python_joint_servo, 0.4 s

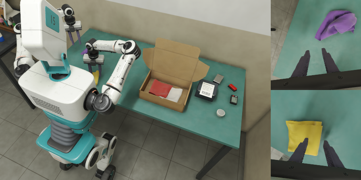R joints 112 5 -109 96 -67 69 -120, 382 50 50, -3 6 -100, 40 -92 -7, 51. L joints 108 44 -98 76 102 -98 -113, 539 300 137, 0 0 -100, 57 -82 0, 40. Torso joints 258. Base. Camera -360 -579 1018, 58 25 -77, 40 -91 1
right.servo_j([1.952, 0.087, -1.899, 1.671, -1.161, 1.207, -2.101])
right.gripper.move(0.051)
left.servo_j([1.883, 0.760, -1.712, 1.320, 1.773, -1.702, -1.981])
left.gripper.move(0.040)
torso.move(0.258)
base.move(0.000, 0.000, 0.000)

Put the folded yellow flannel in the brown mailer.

right.servo_j([1.930, 0.083, -1.917, 1.680, -1.189, 1.178, -2.088])
